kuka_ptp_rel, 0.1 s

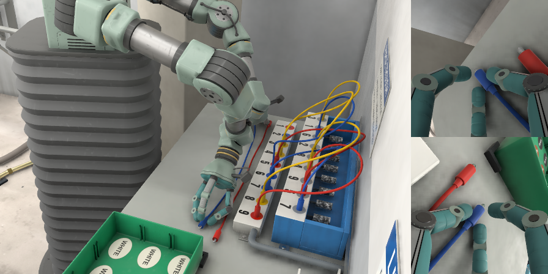R joints 79 28 -138 94 -136 112 33, 342 -388 20, -34 -74 -59, -91 10 40, 23, tips 0 -19 146, 18 10 146, -16 10 146. L joints 76 -10 -139 58 -138 112 2, 520 149 19, 15 79 -59, 80 -44 -40, 22, tips 0 18 146, 17 -10 146, -16 -11 147. Torso joints 461. Base. Camera 317 -1181 730, 2 85 -52, 100 0 4

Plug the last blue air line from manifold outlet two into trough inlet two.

R: PTP_REL {A1 -0.02, A2 0.01, A3 0.05, A4 0.02, A5 -0.06, A6 0.08, A7 -0.01}
R: GRIP(14.7)
R: SET_thumb({thumb_x 0.0, thumb_y 1.1, thumb_z -0.4})
R: SET_middle({middle_x 1.0, middle_y 0.0, middle_z 0.0})
L: PTP_REL {A1 -0.10, A2 0.14, A3 0.33, A4 0.05, A5 -0.49, A6 0.28, A7 -0.16}
L: GRIP(14.3)
L: SET_thumb({thumb_x 0.0, thumb_y -1.1, thumb_z 0.0})
L: SET_middle({middle_x 1.2, middle_y 0.4, middle_z 0.0})
